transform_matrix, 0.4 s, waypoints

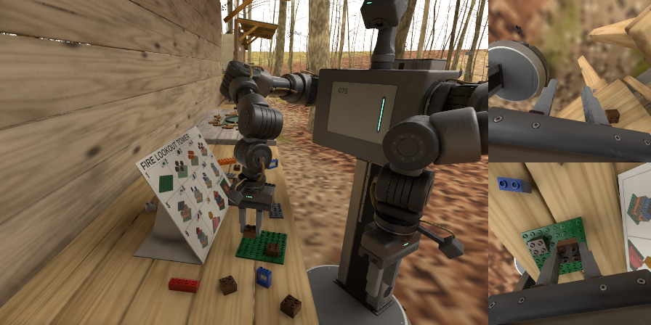R 532 9 831, 0 -1 -100, 67 -74 0, 31. L 431 311 842, 1 0 -100, 100 -5 1, 41. Base. Camera 878 508 1237, -51 -79 -34, -84 54 1
right matrix: 0.739 0.674 -0.001 0.532 0.674 -0.739 -0.005 0.009 -0.004 0.003 -1.000 0.831; gripper: 0.031
left matrix: 0.049 0.999 0.006 0.431 0.999 -0.049 0.000 0.311 0.001 0.006 -1.000 0.842; gripper: 0.041
base: 0.000 0.000 0.000

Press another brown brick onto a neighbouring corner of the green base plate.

right matrix: 0.718 0.696 -0.002 0.534 0.696 -0.718 -0.004 0.012 -0.004 0.001 -1.000 0.816; gripper: 0.000
left matrix: 0.049 0.999 0.005 0.431 0.999 -0.049 0.000 0.311 0.001 0.005 -1.000 0.842
